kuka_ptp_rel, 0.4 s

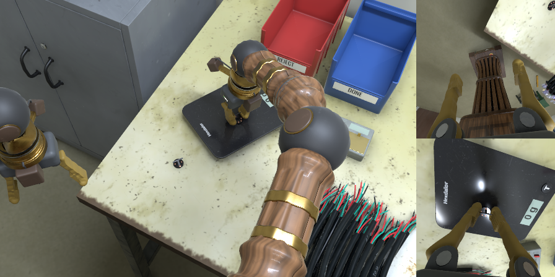R joints 99 45 45 57 -59 -56 -14, 573 -462 37, 10 3 -99, 27 -96 0, 18. L joints 111 2 73 87 112 75 -101, 426 -60 193, 0 0 -100, 0 -100 0, 100. Torso joints 355. Camera 15 -222 897, 51 -15 -85, -29 -96 0

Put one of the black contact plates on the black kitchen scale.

R: PTP_REL {A1 0.14, A2 0.08, A3 -0.19, A4 0.38, A5 -0.30, A6 0.39, A7 0.29}
R: GRIP(40.2)
